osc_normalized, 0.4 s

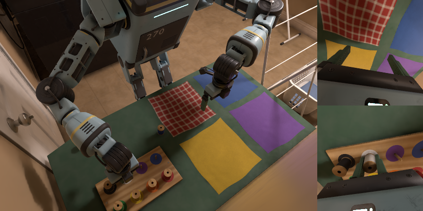R 502 -459 828, 0 0 -100, -3 100 0, 29. L 465 11 923, 0 0 -100, 0 100 0, 110. Base. Camera 771 -491 1645, -48 33 -81, 57 82 0

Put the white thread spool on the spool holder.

[-0.001, 0.000, 0.000, 0.003, -0.012, 0.000, 0.16, 0.000, 0.000, 0.000, 0.000, 0.000, 0.000, -1.00, 0.000, 0.000, 0.000]
